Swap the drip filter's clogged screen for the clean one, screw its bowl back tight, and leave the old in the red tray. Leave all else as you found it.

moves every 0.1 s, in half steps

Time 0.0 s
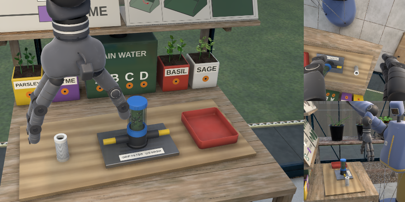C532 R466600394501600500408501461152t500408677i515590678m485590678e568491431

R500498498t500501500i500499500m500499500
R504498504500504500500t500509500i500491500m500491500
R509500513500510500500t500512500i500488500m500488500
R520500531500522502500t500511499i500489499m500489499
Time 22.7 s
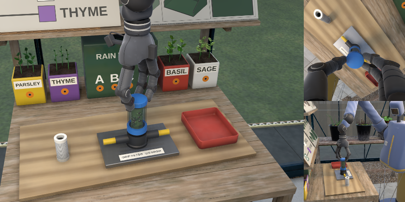C532 R492618443501600500541500591041t500468676i515532678m485531678e588472421

R498490500502396502500
R498490500500412502500
R498490500500436500500e500500502
R498490500500462500500e505506512
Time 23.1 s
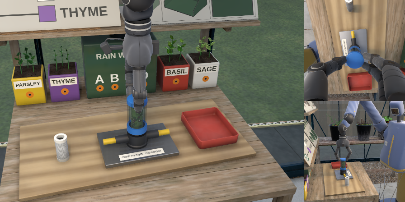C532 R492617444501600500484500599041t500468676i515532678m485531678e586469415

hold
Ri500485496m500485496
hold
Rt500521493
Rt500511497i500492498m500492498
R496492500500504500500t500499500i500499500m500499500
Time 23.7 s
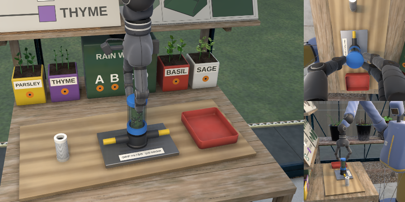C532 R492617444500600500481500598042t500467677i515532678m485531678e587470416

R496492500500506500500t500499500i500501500m500501500
R496492498500508500500t500498500i500503500m500503500
R498494498502516500500t500498500i500505500m500504500
R498498498500528500500t500495500i500505500m500506500
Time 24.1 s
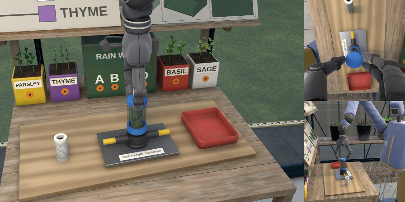C532 R492616444500600500487500599047t500464677i515534678m485534678e587470417

R498500498500550500500i500504500e522534556
R498500498500578500500
R500500500500596500500t500499500
R498498496500604500500i500501500
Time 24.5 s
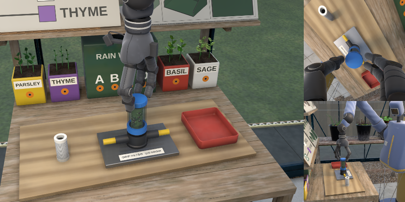C532 R492617444500600500547500588055t500460677i515538678m485538678e592476427

R496498496500604500500
R498500498500604500500e507532541
R498500498498604500500
R498498498500604498500
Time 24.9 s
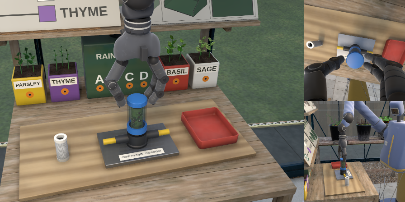C532 R492617444499600500596501530056t500460677i515538678m485538678e595483436

R498500500500604498500e504534532
R498500498500602500500
R500500496500600500500
R500498498500598500500e504530528
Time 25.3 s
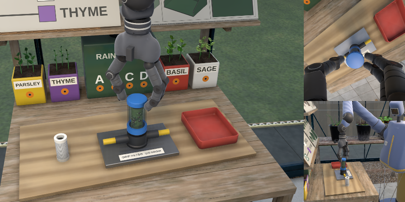C532 R492617444499600500590501456056t500460677i515538678m485538678e597490443

R500498498498598500500
R500498498498600498500
R500500498500600498500e498532526
R498500498500598498500e499522518
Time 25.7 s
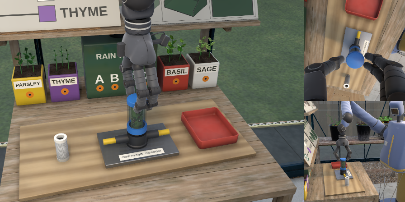C532 R492617444500600500545500411056t500460677i515538678m485538678e598496449

R500498496500592500500e499512510
R500498496500588500500
R500498498500588500500e501524516
R500500498498592500500
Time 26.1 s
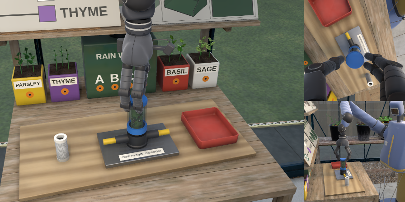C532 R492617444500600500471500404056t500460677i515538678m485538678e598500452

R500498496498596500500e501528520
R502500496500598498500
R500500496500596498500
R498500496500580500500e500510506
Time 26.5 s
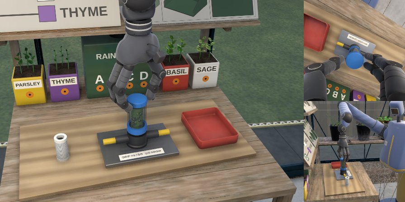C532 R492618444500600500416500446056t500460677i515538678m485539678e599506456

R500498498500556500500
R500496496500530500500
R498498498500512500500
hold
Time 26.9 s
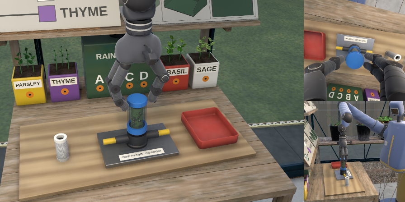C532 R492618444500600500407500464056t500460677i515538678m485539678e599506456

hold
R500498496t500502500i500499500m500498500
Rt500505500i500495500m500495500
Rt500505500
Rt500506500i500495500m500495500
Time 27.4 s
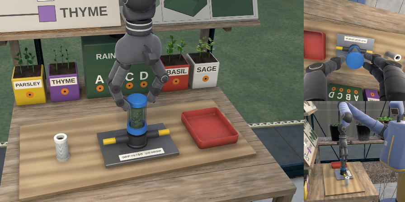C532 R493618444500600500407500464049t500464677i515535678m485535678e599506456

Rt500506500i500495500m500495500
Rt500501500i500495500m500495500
Rt500507498i500496499m500495499
Rt500516495i500490497m500489497
Rt500524492i500484495m500483495
R498498498500488500500
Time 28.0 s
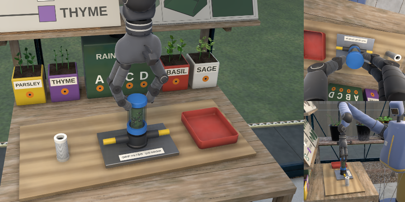C532 R493618444500600500407500464042t500467676i515531678m485532678e599506456

R498496498500472500500i500483495m500483495e496490494
R498496498500446500500i500484496
R498496500502420500500
R498496500502406500500e495474480
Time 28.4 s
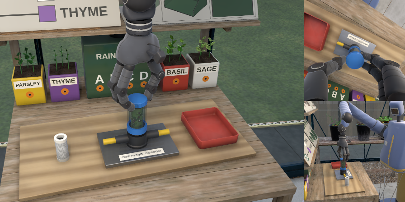C532 R492618444500600500427500432041t500468676i515531678m485532678e599503454

R498496500502400500500
R496494500500398500500t500521493m500484496
R496494500500400500500e494472475
R496494498502400500500
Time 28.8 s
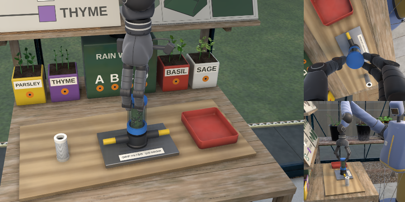C532 R492618444500600499492499400041t500468676i515532678m485532678e598496449

R496494498502400500500i500484496
R498494498502400500500t500520494e494470474
R498494498502398502500
R498494496502400502500e494468472
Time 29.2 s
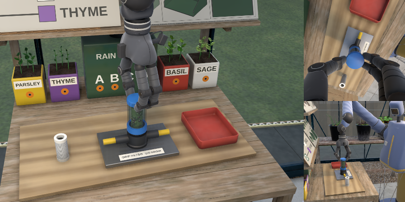C532 R492618444500600500562499422041t500468676i515532678m485532678e596490443

R498494496502400500500
R498494496502398500500
R498492496502398502500t500519494i500485496m500485496e492472467
R498492496500398502500e492470465
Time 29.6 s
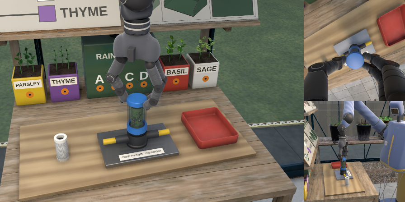C532 R492617444500600500599499485041t500468676i515532678m485532678e594483436

R498492496502396502500i500486496e490472465
R498492496502394502500e488472465
R500492496500394502500e488472465
R500492496500396500500
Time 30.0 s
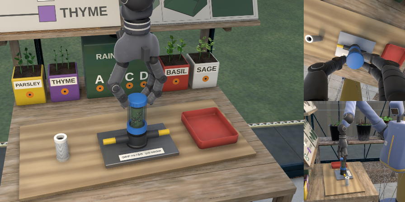C532 R492617444500600500581500559041t500468677i515532678m485532678e591476427

R500492496502396500500
R500492498500396502500
R500492498500394502500e487478461
R500490498500406500500e488484469
